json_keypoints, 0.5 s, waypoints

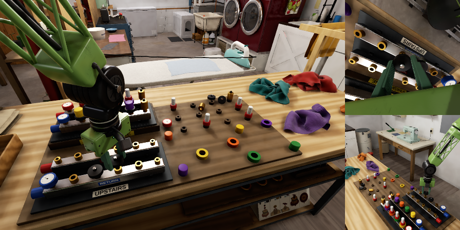R 598 -40 959, 1 2 -100, -95 31 0, 39. Base. Camera 303 -268 1367, 79 17 -59, 21 -98 0
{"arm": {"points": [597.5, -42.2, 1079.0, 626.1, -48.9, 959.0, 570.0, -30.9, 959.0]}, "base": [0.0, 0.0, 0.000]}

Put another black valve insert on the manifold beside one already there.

{"arm": {"points": [598.5, -41.9, 1073.1, 621.8, -47.6, 953.0, 575.1, -32.6, 953.3]}, "base": [0.0, -0.2, 0.000]}
